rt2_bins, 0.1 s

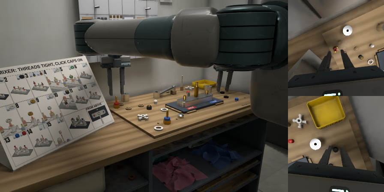R 654 -425 37, 18 -10 -98, -46 -89 1, 38. L 754 182 90, 0 0 -100, -21 -98 0, 40. Base. Camera -225 639 398, 81 -50 -29, -53 -85 0

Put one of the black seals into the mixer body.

0 128 128 127 128 128 128 180 128 128 128 128 128 128 175 128 128 128
